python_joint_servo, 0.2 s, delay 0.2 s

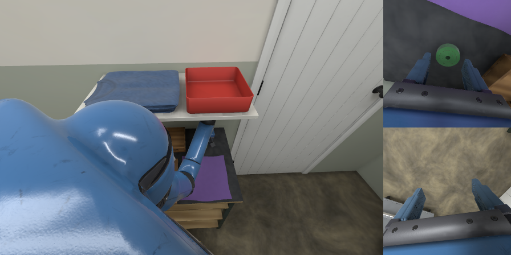R joints 22 19 84 0 -103 -22, 516 -396 -7, 0 0 -100, 0 100 0, 94. L joints 30 19 91 -5 -101 29, 506 480 37, 9 15 -98, -87 50 0, 63. Torso joints 589. Head 52 46. Camera 81 63 776, 43 55 -72, 78 -62 0
right.servo_j([0.392, 0.335, 1.457, 0.000, -1.793, -0.392])
right.gripper.move(0.094)
left.servo_j([0.517, 0.339, 1.582, -0.090, -1.764, 0.511])
left.gripper.move(0.063)
torso.move(0.589)
head.move(0.899, 0.798)

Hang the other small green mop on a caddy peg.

left.servo_j([0.517, 0.326, 1.545, -0.088, -1.714, 0.507])
head.move(0.896, 0.800)
